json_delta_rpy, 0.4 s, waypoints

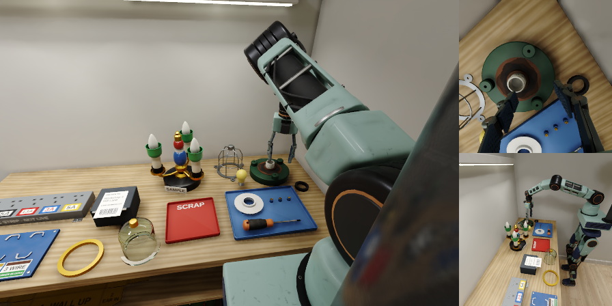R 646 -143 108, 0 0 -100, -37 -93 0, 70. Base. Camera -87 187 580, 85 -13 -51, -14 -99 2

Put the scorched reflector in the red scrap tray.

{"arm": {"position": {"x": 27.9, "y": 27.8, "z": -21.1}, "rotation": {"roll": 0.1, "pitch": -0.1, "yaw": 22.2}}}
